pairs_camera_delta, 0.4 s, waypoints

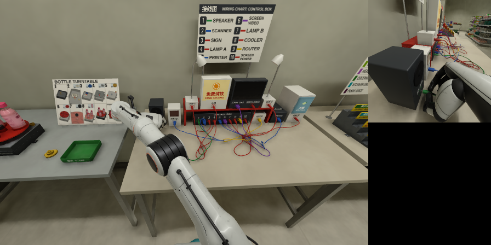R -177 21 952, 1 37 93, 100 1 -1, 0, tips 24 52 154, 26 78 157, 9 64 89, -14 61 80, -32 60 72. Base. Head -3 37. Camera 622, 0 -80 -60

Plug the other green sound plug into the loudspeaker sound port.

position x=-1 y=-4 z=+4 rotation rx=+0.0 ry=-0.2 rz=-0.2 grip=+1 thumb thumb_x=+4 thumb_y=+22 thumb_z=-12 index index_x=+5 index_y=-21 index_z=-14 middle middle_x=+0 middle_y=+0 middle_z=+1 ring ring_x=+0 ring_y=-1 ring_z=+0 little little_x=+1 little_y=+0 little_z=+1 | base forward=+0 left=+0 turn_left=+0.0
